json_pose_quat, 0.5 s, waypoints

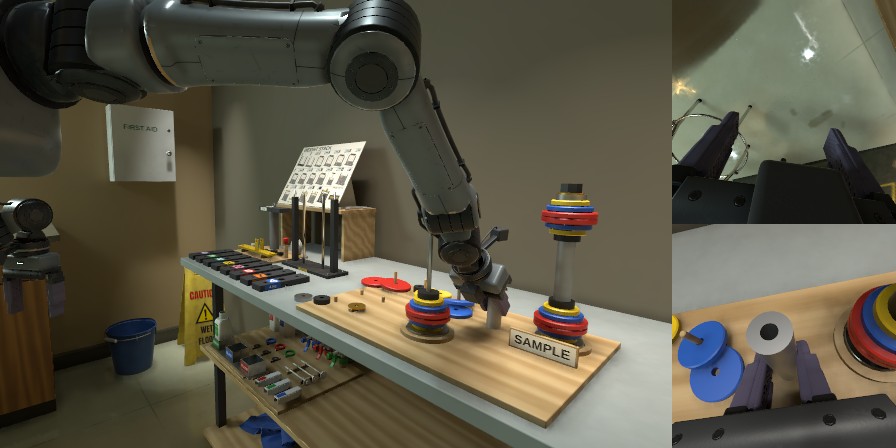R 380 -821 60, 54 -46 -70, -65 -76 0, 28. L 277 160 22, 0 0 -100, 0 -100 0, 94. Base. Camera -391 -611 309, 98 15 -12, 16 -99 1
{"right": {"position": [0.380, -0.821, 0.060], "rotation": [0.133, 0.866, -0.320, 0.360], "gripper": 0.028}, "left": {"position": [0.277, 0.160, 0.022], "rotation": [0.000, 1.000, 0.000, 0.000], "gripper": 0.094}, "base": [0.000, 0.000, 0.000]}

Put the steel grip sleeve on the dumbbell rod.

{"right": {"position": [0.370, -0.819, 0.116], "rotation": [0.133, 0.866, -0.321, 0.360], "gripper": 0.000}, "left": {"position": [0.278, 0.160, 0.022]}}
